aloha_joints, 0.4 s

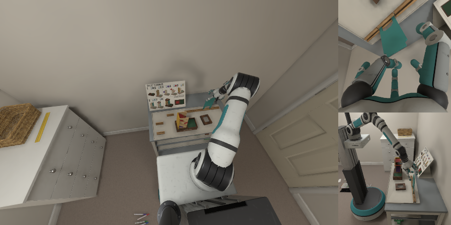R joints 35 60 73 30 30 -59, 694 -367 239, 41 1 -91, 91 1 41, 65, tips 0 15 130, 76 -25 146, 31 43 147, -31 43 147, -76 -24 147. Torso joints 914. Base. Camera 16 173 1050, 57 -9 -82, -15 -99 0
[0.609, 1.053, 1.282, 0.515, 0.519, -1.036, 0.41, 0.000, 0.015, 0.130, 0.076, -0.025, 0.146, 0.031, 0.043, 0.147, -0.031, 0.043, 0.147, -0.076, -0.024, 0.147, 0.914, 0.000, 0.000, 0.000]

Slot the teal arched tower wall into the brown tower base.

[0.608, 1.075, 1.274, 0.522, 0.498, -1.040, 0.41, 0.000, 0.015, 0.131, 0.076, -0.025, 0.146, 0.031, 0.043, 0.147, -0.031, 0.043, 0.147, -0.076, -0.024, 0.146, 0.914, 0.000, 0.000, 0.000]
